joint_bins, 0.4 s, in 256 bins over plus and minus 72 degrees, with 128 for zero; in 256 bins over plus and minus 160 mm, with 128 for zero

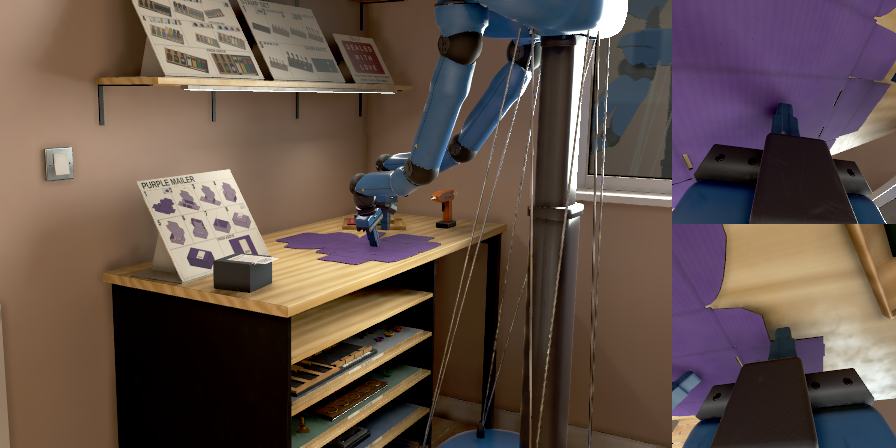R joints 4 29 54 0 -84 -8, 595 -254 34, -1 0 -100, 6 -100 0, 0. L joints -23 18 64 23 -72 21, 509 -54 15, 4 -42 -90, 5 -90 43, 0. Torso joints 845. Base. Camera -870 2057 493, 58 -80 -16, -81 -59 1

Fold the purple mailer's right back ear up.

127 134 110 128 141 129 2 128 128 127 128 128 128 0 128 128 128 128
